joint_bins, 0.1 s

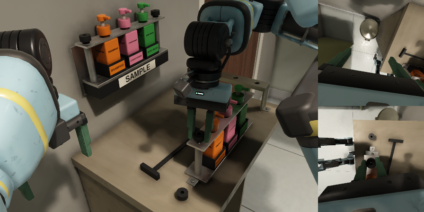R joints 134 12 -88 107 -77 81 -8, 390 54 932, -5 17 -98, 97 25 0, 26. L joints 140 56 -93 99 102 -100 44, 518 322 978, 0 0 -100, 0 -100 0, 110. Torso joints 328. Base. Camera 162 465 1309, 54 -65 -54, -79 -61 -6

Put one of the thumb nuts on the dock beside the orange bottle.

127 128 127 128 127 127 128 47 128 128 128 128 128 128 128 255 128 128 128 128
